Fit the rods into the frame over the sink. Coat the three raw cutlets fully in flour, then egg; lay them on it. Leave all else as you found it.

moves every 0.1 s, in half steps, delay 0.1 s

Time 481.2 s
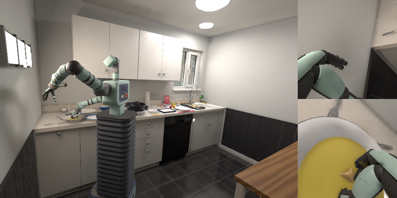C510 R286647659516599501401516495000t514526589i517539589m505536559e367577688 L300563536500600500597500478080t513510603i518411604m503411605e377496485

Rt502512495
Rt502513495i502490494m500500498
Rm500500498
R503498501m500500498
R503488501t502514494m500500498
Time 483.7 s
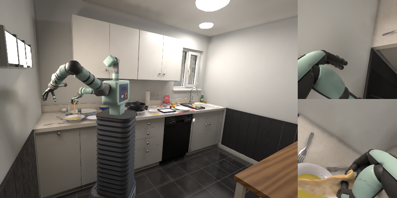C510 R286600659495600500400495495000t514528591i517538590m505538553e370562707 L300563537500600500597500478080t513510603i518411604m503411605e377496485

hold
hold
hold
hold
hold
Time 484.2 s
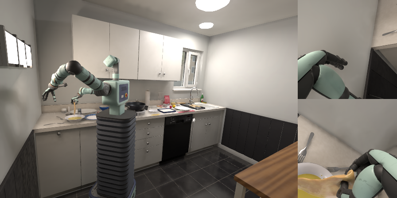C510 R286600659495600500400495495000t514528591i517538590m505538553e370562707 L300563537500600500597500478080t513510603i518411604m503411605e377496485

hold
hold
hold
hold
hold
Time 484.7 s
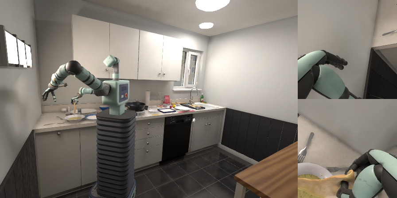C510 R286600659495600500400495495000t514528591i517538590m505538553e370562707 L300563537500600500597500478080t513510603i518411604m503411605e377496485

hold
hold
hold
hold
hold
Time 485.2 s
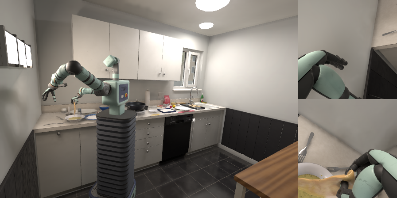C510 R286600659495600500400495495000t514528591i517538590m505538553e370562707 L300563537500600500597500478080t513510603i518411604m503411605e377496485

hold
hold
hold
hold
hold
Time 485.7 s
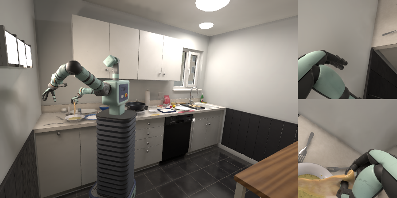C510 R286600659495600500400495495000t514528591i517538590m505538553e370562707 L300563537500600500597500478080t513510603i518411604m503411605e377496485

hold
R504468503501502502500
R504438503500502504500
R504426500500502504500
R506422499500504504500e491458509
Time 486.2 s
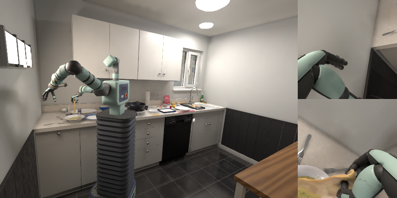C510 R286593659493600500400493496000t514528591i517538590m505538553e369559708 L300563537500600500597500478080t513510603i518411604m503411605e377496485

R514420498
R524422495499502503500
R536428492500504504500
R545436488
R552442484501502502500
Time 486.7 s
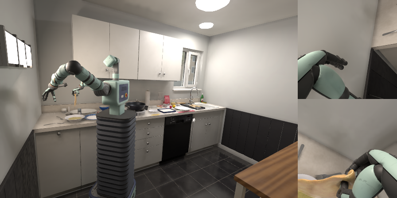C510 R290573658489599500401489499000t514528591i517538590m505538553e368548712 L300563537500600500597500478080t513510603i518411604m503411605e377496485

R558446483499502503500
R562448482499502503500
R560452482501502502500
R550460485500502500500
R538470491500502500500
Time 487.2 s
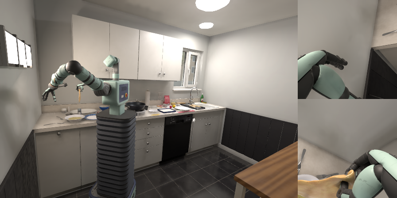C510 R305559653486599501401486501000t514528591i517538590m505538553e370538715 L300563537500600500597500478080t513510603i518411604m503411605e377496485

R522482496
R510490498
hold
hold
hold
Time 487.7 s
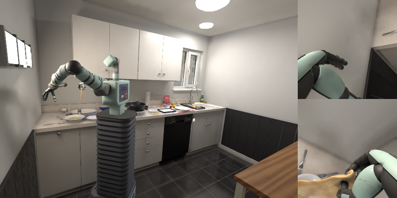C510 R310555651486599501401486502000t514528591i517538590m505538553e371534716 L300563537500600500597500478080t513510603i518411604m503411605e377496486

hold
hold
hold
hold
hold
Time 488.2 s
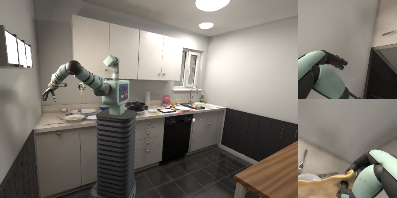C510 R310555651486599501401486502000t514528591i517538590m505538553e371534716 L300563537500600500597500478080t513510603i518411604m503411605e377496485

hold
B499499500
B496497500
B493494500
B490491500
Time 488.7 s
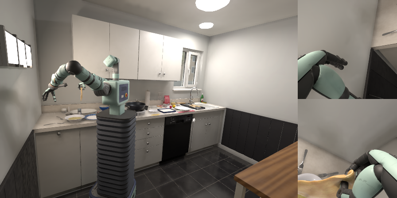C510 R310555651486599501401486502000t514528591i517538590m505538553e372534716 L300563537500600500597500478080t513510603i518411604m503411605e378496486

B487488500
B483486500
R506496504498500501500 B480483500
R505496502 B478481500
B476478500
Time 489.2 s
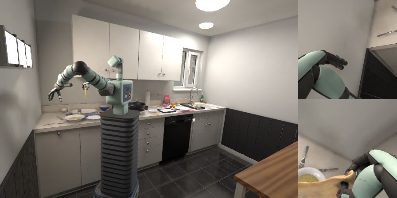C510 R320555656486599501401486502000t514528591i517538590m505538553e381534722 L310563542500600500597500478080t513510603i518411604m503411605e387496491

B472476500
B469473500
B467471500
B465469500
B462467499
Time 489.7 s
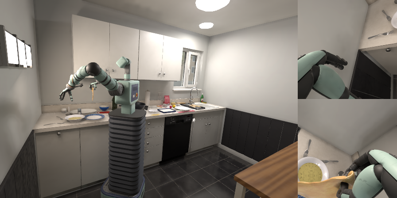C510 R339555666486599500401486502000t514528591i517538590m505538553e400534732 L329563552500600500597500478080t513510603i518411604m503411605e406496501

B459465499
B457464500
B456462500
B454460500
B452458500
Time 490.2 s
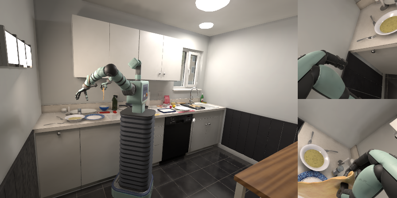C510 R366555681486599500401486502000t514528591i517538590m505538553e427534746 L356563566500600500597500477080t513510603i518411604m503411605e433496515

B451457500
B450456500
B448455500
B447454500
B446453499
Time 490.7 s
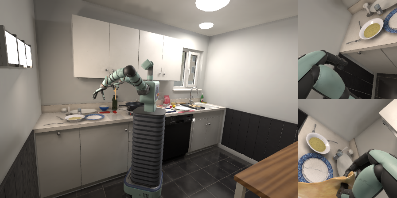C510 R399555698486599500401486502000t514528591i517538590m505538553e460534763 L388563584500600500597500477080t513510603i518411604m503411605e465496532

B445452499
B445452500
B445452500
B444452500
B444452500
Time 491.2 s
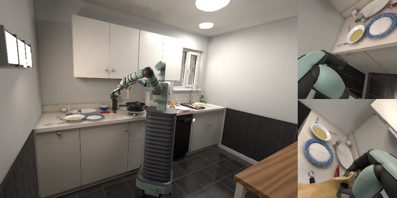C510 R435555717486599500401486502000t514528591i517538590m505538553e496534782 L424563603500600500597500477080t513510603i518411604m503411605e501496551

B445452500
B445452500
B445452500
B446453499
B447454499
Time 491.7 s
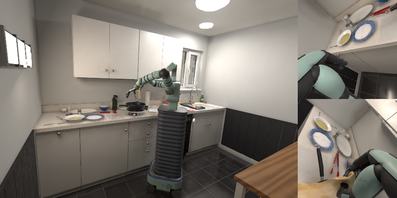C510 R471555736486599500401486502000t514528591i517538590m505538553e532534801 L461563622500600500597500477080t513510603i518411604m503411605e537496571

B448455500
B449456500
B451457500
B452458500
B454460500
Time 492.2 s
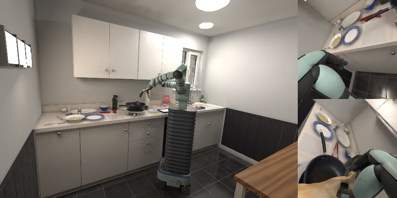C510 R505554755486599500401486502000t514528591i517538590m505538553e566534819 L495563640500600500597500477080t513510603i518411604m503411605e571496588

B456462500
B458463500
B460465500
B462467500
B464469499
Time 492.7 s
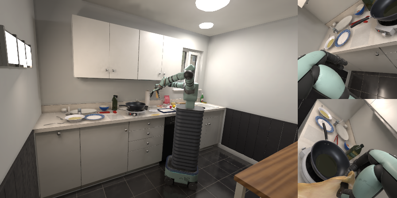C510 R534555770486599500401486502000t514528591i517538590m505538553e595534834 L523563655500600500597500477080t513510603i518411604m503411605e599496604

B466471499
B469473500
B472476500
B475478500
B478481500
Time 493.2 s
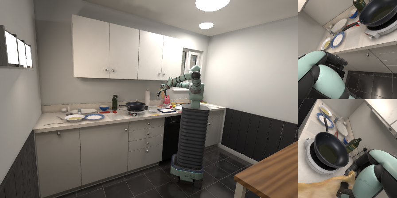C510 R556554781486599500401486503000t514528591i517538590m505538553e616534845 L545562667500600500597500477080t513510603i518411604m503411605e621496615

B481483500
B484486500
B487489500
B490491500
B493493500
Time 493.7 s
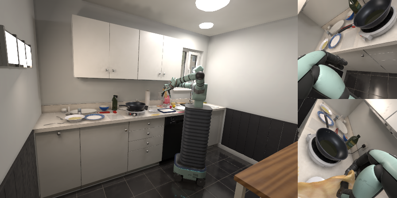C510 R568555787486599500401486503000t514528591i517538590m505538553e628534852 L557562673500600500597500477080t513510603i518411604m503411605e632496621

B496497500
hold
hold
hold
hold
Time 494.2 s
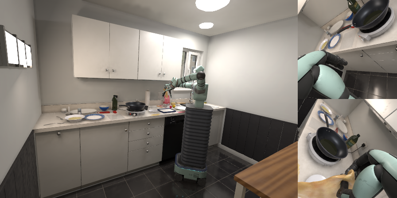C510 R570555788486599500401486503000t514528591i517538590m505538553e630534853 L559563674500600500597500477080t513510603i518411604m503411605e635496622

hold
hold
hold
hold
hold
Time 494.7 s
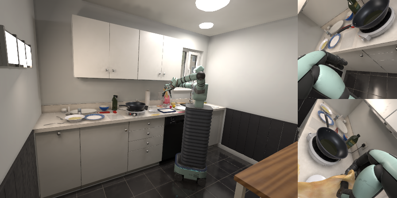C510 R570554788486599500401486503000t514528591i517538590m505538553e630534853 L559563674500600500597500477080t513510603i518411604m503411605e635496622

hold
hold
hold
hold
hold
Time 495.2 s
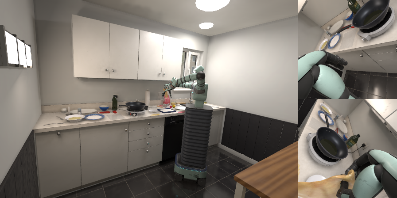C510 R569555788486599500401486503000t514528591i517538590m505538553e630534853 L558563674500600500597500477080t513510603i518411604m503411605e635496622

Re496514495
Re490542487
Re485562478
Re487566473
Re490558474
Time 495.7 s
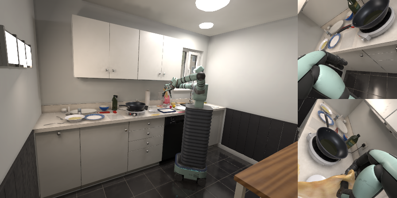C510 R570554788486599500401486503000t514528591i517538590m505538553e629542851 L559563674500600500597500477080t513510603i518411604m503411605e635497622

hold
hold
hold
hold
hold
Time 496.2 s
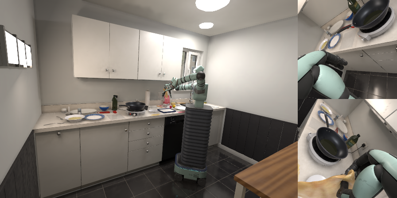C510 R570555788486599500401486503000t514528591i517538590m505538553e627549847 L559563674500600500597500477080t513510603i518411604m503411605e635496622

hold
hold
R503498507
R507510534500502500500
R510524564499504498500e542532533
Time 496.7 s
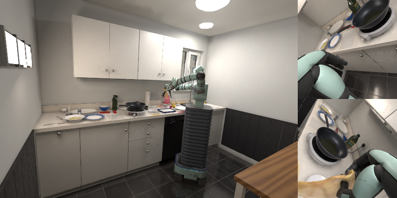C510 R569555789486599500401486503000t514528591i517538590m505538553e628549848 L558563674500600500597500477080t513510603i518411604m503411605e635496622

R511534592498506496500e563544543
R512540609498506496500e575542546
R516540612500506496500e577536541
R517542611500508496500
R523540609501508497500
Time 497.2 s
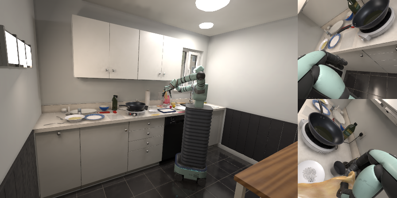C510 R572565813489599500401489507000t514528591i517538590m505538553e646560859 L559563674500600500597500477080t513510603i518411604m503411605e635496622

R530536605501506497500
R543532606502506499500e592518525
R557528606503506501500e600518519
R570522602501506502500e607510516
R581518596502506504500e614510508
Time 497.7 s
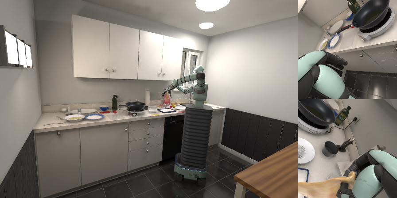C510 R582575843490600500401490513000t514528591i517538590m505538553e672565867 L558563674500600500597500477080t513510603i518411604m503411605e635496622

R588514591503506505500e614514497
R592510587503504505500e609516486
R594512586503504505500e599522475
R592512587503506505500e588526467
R592512587504510503500e576526464
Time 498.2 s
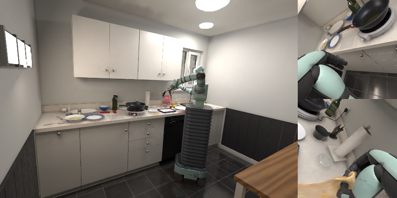C510 R606580869485599502403485517000t514528591i517538590m505538553e703570864 L559563674500600500597500477080t513510603i518411604m503411605e635496622

R590512588504514503500
R584514584503518505500
R578514580503520505500
R574514578504520503500e528520471
R571514575504524503500
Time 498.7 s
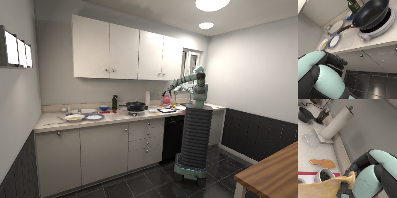C510 R630584893480598507407479529000t514528591i517538590m505538553e720576854 L559563674500600500597500477080t513510603i518411604m503411605e635496622

R570514573504528505500
R568516574504528505500
R566516575504530503500
R566516575502532504500e496518486
R566516575503532505500
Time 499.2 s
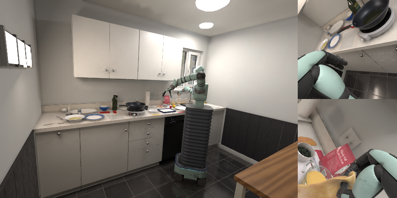C510 R651588915479597516418474550000t514528591i517538590m505538553e724580848 L559563674500600500597500477080t513510603i518411604m503411605e635496622

R565516576504532505500
R565518576504532505500
R565518576504532505500
R564516574504534505500
R564516574504534505500
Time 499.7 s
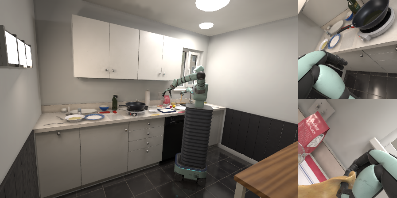C510 R670593937481595525437468571000t514528591i517538590m505538553e722582848 L559563674500600500597500477080t513510603i518411604m503411605e635496622

R565516576504532505500
R560516571503530505500
R547512557502526504500
R532510540504520503500
R515504522
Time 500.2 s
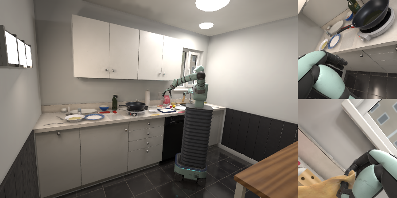C510 R688597957485593533461464585000t514528591i517538590m505538553e717578854 L559562674500600500597500477080t513510603i518411604m503411605e635496622

R503500505501504502500
Re489506501
R496496497500502500500
hold
R499498498
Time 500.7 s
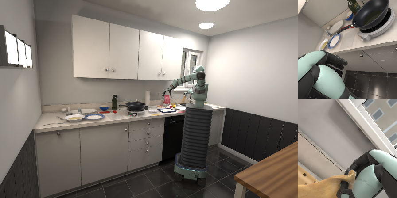C510 R690598961486593535465462586000t514528591i517538590m505538553e715578855 L559562674500600500597500477080t513510603i518411604m503411605e635496622

hold
hold
hold
hold
hold
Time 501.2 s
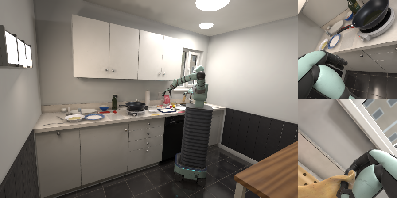C510 R690598961486593535466463586000t514528591i517538590m505538553e715578855 L559562674500600500597500477080t513510603i518411604m503411605e635496622

hold
hold
hold
hold
R513510523500512500500
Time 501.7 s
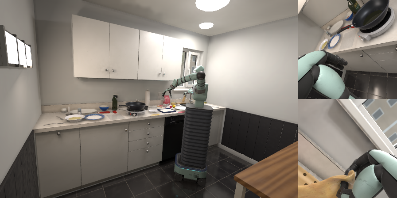C510 R690598961486593535466463586000t514528591i517538590m505538553e715578855 L559562674500600500597500477080t513510603i518411604m503411605e635496622

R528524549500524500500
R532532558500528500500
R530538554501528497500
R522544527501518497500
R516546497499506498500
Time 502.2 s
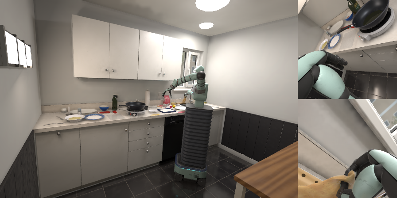C510 R697606972493593536482463591000t514528591i517538590m505538553e706571863 L559562674500600500597500477080t513510603i518411604m503411605e635496622

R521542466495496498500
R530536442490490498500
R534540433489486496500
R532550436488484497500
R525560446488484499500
